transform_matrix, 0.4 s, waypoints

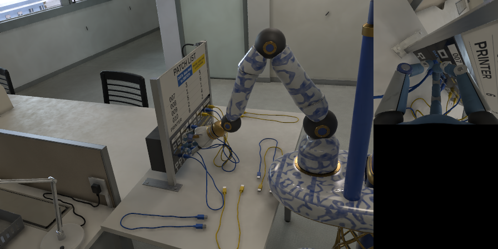R 573 46 185, 83 -3 -56, 24 -88 42, 4, tips 0 -14 145, 1 1 139, -12 8 145. Base. Camera -5 1121 938, 41 -78 -47, -91 -40 -12
matrix: 0.500 0.245 0.831 0.573 0.482 -0.875 -0.032 0.046 0.720 0.417 -0.556 0.185; gripper: 0.004; thumb: 0.000 -0.014 0.145; index: 0.001 0.001 0.139; middle: -0.012 0.008 0.145
base: 0.000 0.000 0.000

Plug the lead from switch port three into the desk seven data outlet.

matrix: 0.501 0.236 0.833 0.576 0.478 -0.877 -0.039 0.046 0.721 0.418 -0.553 0.185; gripper: 0.000; thumb: -0.001 0.002 0.136; index: 0.001 -0.001 0.139; middle: 0.002 -0.010 0.133
